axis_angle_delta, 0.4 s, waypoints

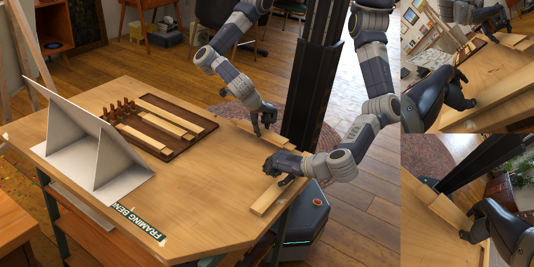R 342 25 46, 1 26 -97, -100 5 0, 21, tips 16 22 124, 16 71 125, 6 45 63, -10 43 56, -22 42 51. L 536 176 45, 0 -37 -93, 0 93 -37, 29, tips 15 -16 125, 15 -77 125, 6 -44 74, -10 -40 66, -21 -39 60. Base. Camera 1358 513 778, -66 -50 -56, -62 78 3

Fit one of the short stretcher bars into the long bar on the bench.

right position: -0.2 1.1 -3.0; rotation: -0.11 -0.06 0.99 0.5; gripper: 0.7; thumb: 0.1 1.4 -0.3; index: 0.1 -1.4 -0.3; middle: 0.0 0.0 0.0; ring: 0.0 0.0 0.0; little: 0.1 -0.1 0.0
left position: 0.0 0.0 -0.6; rotation: -0.88 0.42 -0.22 0.2; gripper: 4.0; thumb: -0.3 1.2 -0.1; index: 0.0 -0.1 0.0; middle: 0.0 0.0 0.0; ring: 0.0 -0.1 -0.1; little: 0.0 0.0 0.0
base: 0.0 0.0 0.0
